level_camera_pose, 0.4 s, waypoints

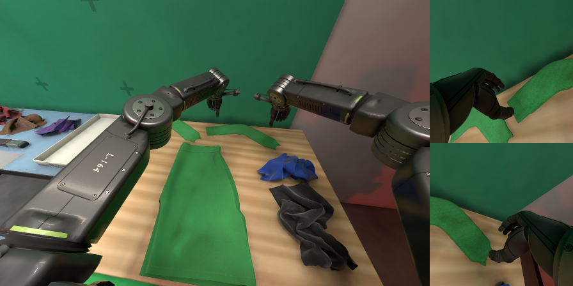R 256 353 529, 0 100 0, 58 0 82, 44, tips 13 11 104, 17 68 105, 3 68 105, -11 69 102, -23 70 92. L 10 352 613, 0 100 0, 8 0 -100, 44, tips 13 -11 104, 18 -68 105, 3 -68 105, -11 -69 102, -23 -70 92. Base. Head 8 42. Camera 638, 0 67 74, 100 0 0
R564588382500600500558500582044t500500500i500500500m500500500r500500500l500500500 L502588403500600500508500400044t500500500i500500500m500500500r500500500l500500500 B500500500 E500500

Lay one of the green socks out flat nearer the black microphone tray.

R563610385500600500558500582044 L499610406500600500497500400045i500499500 E500501
